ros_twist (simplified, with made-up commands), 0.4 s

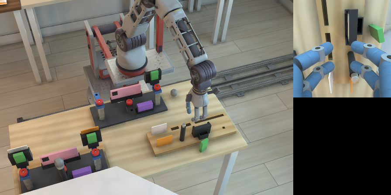R 858 111 151, -1 -1 -100, 100 -4 -1, 27, tips 18 -21 146, 18 22 147, -18 21 146, -18 -22 147. Base. Camera 1684 -419 1311, -63 23 -74, 35 94 0

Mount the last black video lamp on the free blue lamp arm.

twist: {linear: {x: 0.039, y: 0.027, z: -0.038}, angular: {x: 0.00, y: 0.00, z: 0.00}}
gripper: {position: 0.027}
thumb: {thumb_x: 0.000, thumb_y: 0.000, thumb_z: 0.000}
index: {index_x: 0.000, index_y: 0.000, index_z: 0.000}
middle: {middle_x: 0.000, middle_y: 0.000, middle_z: 0.000}
ring: {ring_x: 0.000, ring_y: 0.000, ring_z: 0.000}
cmd_vel: {linear: {x: 0.000, y: 0.000}, angular: {z: 0.000}}
